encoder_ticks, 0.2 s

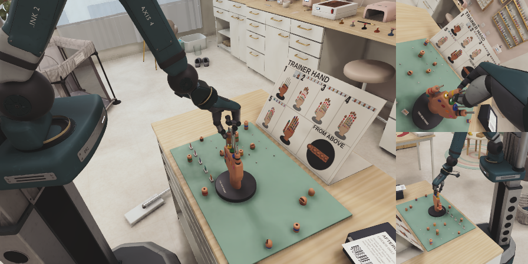R joints -16 29 132 -19 -13, 503 131 208, 6 -12 -99, 90 44 0, 5, tips 15 32 124, 16 59 125, 7 45 63. Torso joints 718. Base. Camera 465 -512 685, -7 81 -58, 99 0 -12
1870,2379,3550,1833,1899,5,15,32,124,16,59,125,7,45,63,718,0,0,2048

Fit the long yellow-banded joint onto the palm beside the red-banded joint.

1870,2405,3546,1810,1899,0,16,41,122,17,50,122,7,44,63,718,0,0,2048
